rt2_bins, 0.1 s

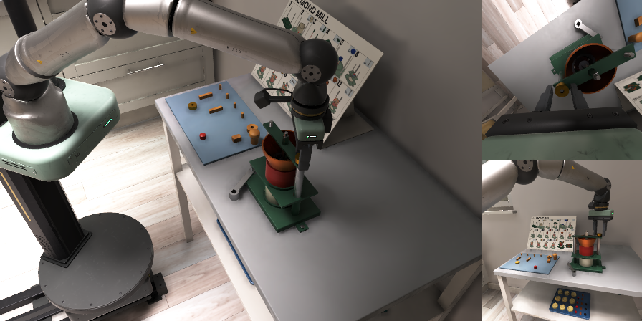R 716 21 204, 0 0 -100, -38 93 0, 35. Camera 821 -591 806, -26 66 -71, 93 36 -1

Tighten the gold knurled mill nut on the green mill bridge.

0 128 128 128 128 128 172 173
